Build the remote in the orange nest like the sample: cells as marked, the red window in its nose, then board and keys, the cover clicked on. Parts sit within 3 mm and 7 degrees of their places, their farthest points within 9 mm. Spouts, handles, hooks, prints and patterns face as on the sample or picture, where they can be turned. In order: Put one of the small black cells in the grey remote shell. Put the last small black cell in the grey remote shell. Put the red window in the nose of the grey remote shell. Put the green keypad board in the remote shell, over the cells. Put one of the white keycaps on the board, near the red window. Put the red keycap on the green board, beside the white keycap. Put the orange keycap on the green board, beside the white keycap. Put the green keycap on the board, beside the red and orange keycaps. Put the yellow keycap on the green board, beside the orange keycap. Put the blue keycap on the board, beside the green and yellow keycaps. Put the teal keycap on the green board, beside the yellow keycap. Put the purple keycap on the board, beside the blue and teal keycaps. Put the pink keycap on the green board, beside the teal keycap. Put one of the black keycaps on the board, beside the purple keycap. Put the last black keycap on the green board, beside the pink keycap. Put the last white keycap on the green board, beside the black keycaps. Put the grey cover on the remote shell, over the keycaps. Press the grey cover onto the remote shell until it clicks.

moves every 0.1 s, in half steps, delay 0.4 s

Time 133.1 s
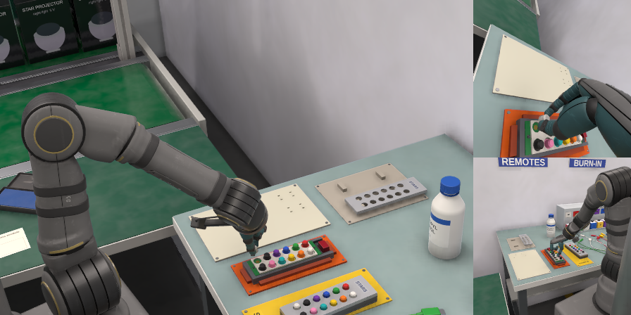C533 R487730522500600502530498595002t513529604i513550605m506537560e419638487

R503508500
R503514500
R503520500
R502520499i500499500
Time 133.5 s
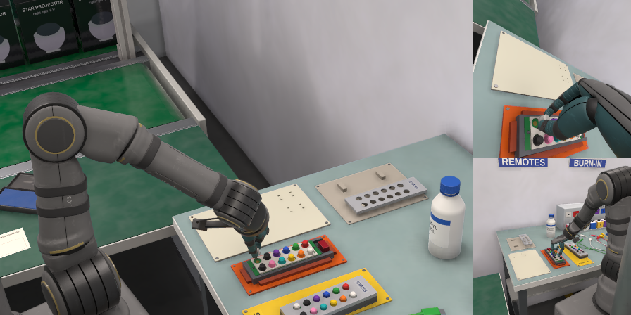C533 R488730521500600502530498595002t513529604i513550605m506537560e419638487

R502520499t500501500
R502516499t500499500i500501500e523498467
Rt500498500i500501500e516500478
R503506500t500498500i500502500
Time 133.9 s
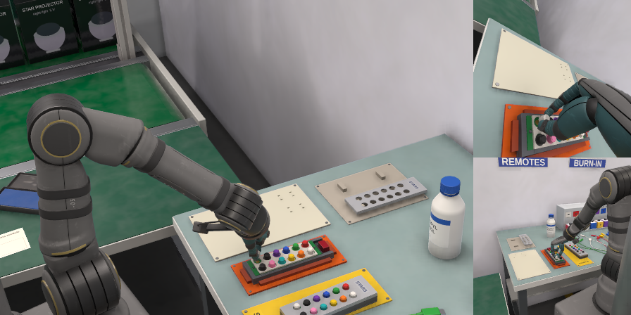C533 R488733521500600502530498595002t513529604i513550605m506537560e423637483

R501502502t500497500i500503500
Ri500502500
hold
hold
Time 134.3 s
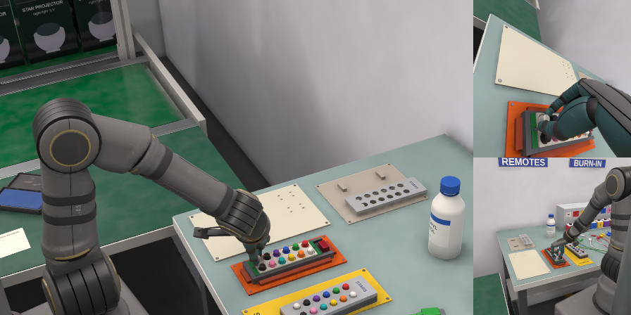C533 R488734521500600502530498595005t512527604i513551605m506537560e426637478

R502490499t500497501
R504478502t500495501i499502500
R522466516498494494500t500490500i499508500m500500501e481504538
R543460532497488487500t501487500i500514500e507504515
R557466541497482482500t500484500i500517500e523506523
